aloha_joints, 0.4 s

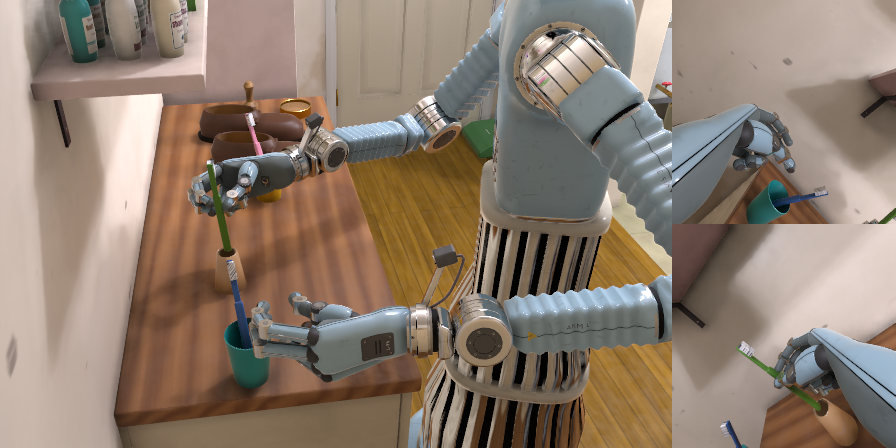R joints 32 11 -43 90 23 -17 91, 531 211 169, -16 98 -13, 99 16 -1, 8, tips 17 79 126, 25 104 127, 7 103 127, -10 65 57, -22 63 51. L joints -45 45 24 118 39 5 100, 359 465 191, 75 -65 -11, -66 -75 1, 28, tips 16 -67 126, 26 -111 127, 7 -111 128, -9 -63 71, -21 -60 62. Torso joints 462. Camera 171 1079 740, 16 -82 -55, -98 -19 0
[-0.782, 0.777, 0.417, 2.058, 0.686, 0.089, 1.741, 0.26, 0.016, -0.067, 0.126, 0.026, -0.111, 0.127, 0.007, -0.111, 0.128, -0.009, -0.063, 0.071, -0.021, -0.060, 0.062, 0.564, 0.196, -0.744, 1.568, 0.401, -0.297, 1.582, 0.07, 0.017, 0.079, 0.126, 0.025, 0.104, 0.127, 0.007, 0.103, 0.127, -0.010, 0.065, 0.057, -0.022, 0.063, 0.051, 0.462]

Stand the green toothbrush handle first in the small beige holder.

[-0.782, 0.777, 0.417, 2.058, 0.686, 0.089, 1.741, 0.26, 0.016, -0.067, 0.126, 0.026, -0.111, 0.127, 0.007, -0.111, 0.128, -0.010, -0.063, 0.071, -0.020, -0.060, 0.062, 0.549, 0.200, -0.789, 1.465, 0.420, -0.174, 1.557, 0.00, 0.019, 0.087, 0.122, 0.025, 0.098, 0.126, 0.007, 0.099, 0.126, -0.010, 0.065, 0.058, -0.021, 0.063, 0.051, 0.462]
